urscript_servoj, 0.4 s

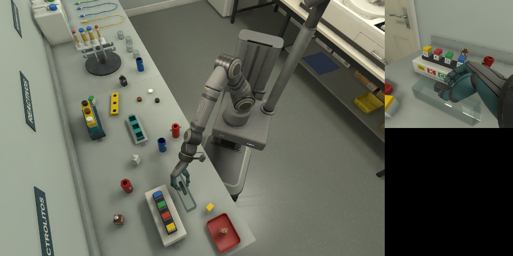R joints 62 22 41 118 -64 -5 94, 541 -130 88, 42 44 -79, 72 -69 -1, 23, tips 13 21 104, 18 56 105, 3 57 105. Torso joints 516. Base. Camera 849 -17 1041, -53 -15 -84, -33 94 4
servoj([1.0763, 0.3781, 0.7132, 2.0635, -1.1146, -0.0848, 1.6347])
rq_move(183)
set_thumb([0.013, 0.021, 0.104])
set_index([0.018, 0.056, 0.105])
set_middle([0.003, 0.057, 0.105])
set_torso([0.516])
set_base([0.000, 0.000, 0.0000])

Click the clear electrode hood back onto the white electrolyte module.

servoj([0.8984, 0.3747, 0.5144, 2.0676, -0.9805, -0.1506, 1.5329])
rq_move(221)
set_thumb([0.013, 0.027, 0.104])
set_index([0.018, 0.048, 0.105])
set_middle([0.003, 0.050, 0.105])
set_base([0.000, 0.000, -0.0001])
